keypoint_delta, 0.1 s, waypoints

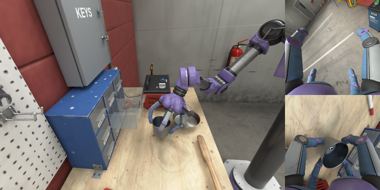R 62 501 512, -45 86 -22, -86 -36 37, 85, tips 0 -52 179, 52 0 179, -1 53 179, -52 0 178. L 988 -35 -186, -5 50 -86, -100 -1 5, 195, tips 0 110 179, 110 0 179, 0 -110 179, -110 0 179. Camera 574, -4 52 85, 100 7 0

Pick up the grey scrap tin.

R505484503488495505513505494t500509498i487500497m501487497r512499497 L500500500
